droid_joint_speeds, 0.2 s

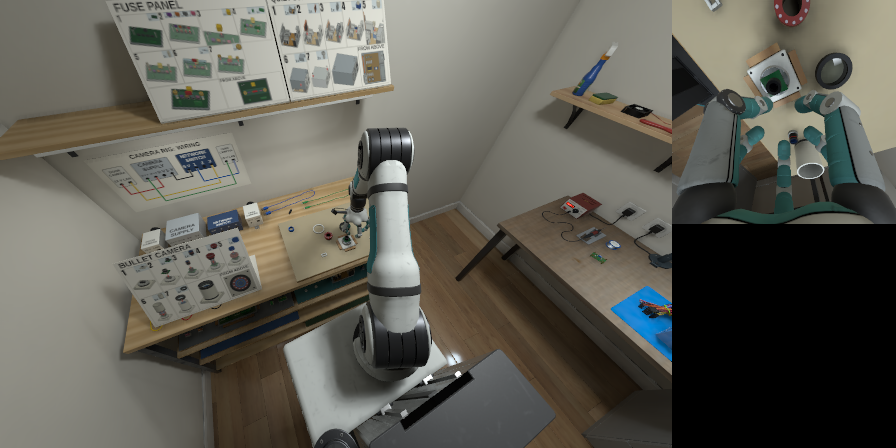R joints 24 48 100 0 32 60, 552 -222 114, 0 0 -100, 10 -100 0, 54, tips 0 -35 147, 33 -11 147, 20 28 147, -20 28 147, -33 -11 147. Torso joints 861. Base. Camera 11 152 952, 56 -28 -77, -45 -89 0

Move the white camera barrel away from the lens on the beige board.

[0.35, 0.01, -0.20, 0.02, 0.19, -1.07, 0.54, 0.000, -0.026, -0.002, 0.024, -0.009, -0.001, 0.013, 0.017, -0.001, -0.015, 0.021, -0.001, -0.024, -0.009, 0.000, 0.000, 0.000, 0.000, 0.00]
